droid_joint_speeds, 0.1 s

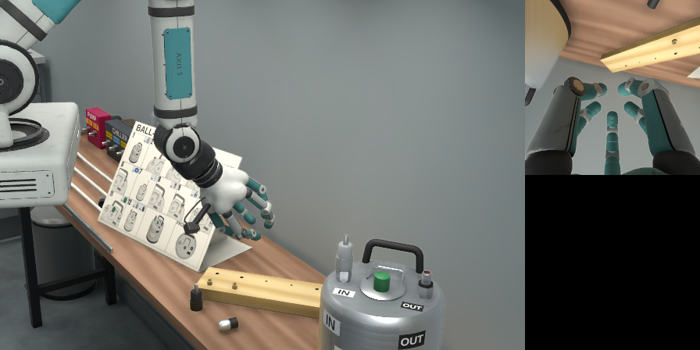R joints -16 38 141 0 -38 -54, 497 125 256, 61 17 -77, 22 90 37, 38, tips 0 -27 146, 25 -9 146, 16 22 146, -16 22 147, -26 -8 147. Torso joints 872. Base. Camera 277 -1138 859, 17 92 -36, 98 -17 2

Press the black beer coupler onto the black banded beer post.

[-0.34, 0.17, -0.19, -0.05, 0.63, 0.40, 0.76, 0.000, 0.000, 0.000, 0.000, 0.000, 0.000, 0.000, 0.000, 0.000, 0.000, 0.000, 0.000, 0.000, 0.000, 0.000, -0.001, 0.000, 0.000, 0.00]
